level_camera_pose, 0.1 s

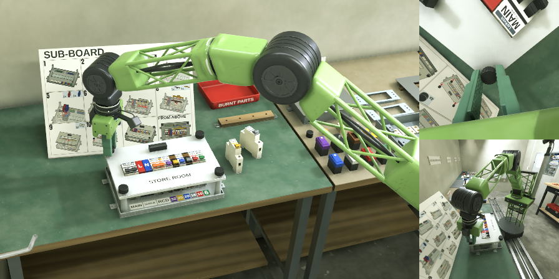R -209 1088 1332, 0 100 0, -20 0 -98, 23. Base. Camera 1165, 3 61 79, 100 -5 0
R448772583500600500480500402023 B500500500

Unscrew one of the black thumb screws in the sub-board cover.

R448772583500600500502500400010
